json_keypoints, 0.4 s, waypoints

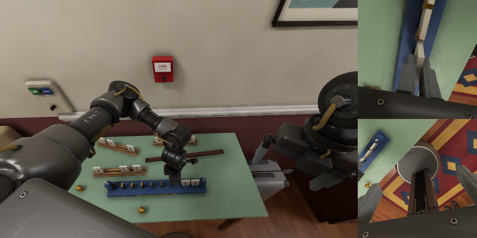R 363 -151 469, 0 0 -100, -18 -98 0, 110. L 385 135 121, 0 -1 -100, -93 -37 0, 7. Head 20 45. Camera 146 28 788, 66 24 -71, 34 -94 0
{"right": {"points": [362.8, -150.9, 589.0, 374.0, -87.0, 468.9, 351.1, -215.0, 469.1]}, "left": {"points": [385.6, 135.6, 240.6, 372.8, 129.8, 120.6, 398.0, 139.9, 120.5]}, "head": [0.350, 0.785]}

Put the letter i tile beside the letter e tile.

{"right": {"points": [362.0, -151.3, 589.0, 372.9, -87.1, 469.0, 351.0, -215.3, 468.9]}, "left": {"points": [385.3, 134.2, 238.0, 376.2, 130.5, 118.0, 395.0, 138.0, 118.0]}, "head": [0.345, 0.793]}
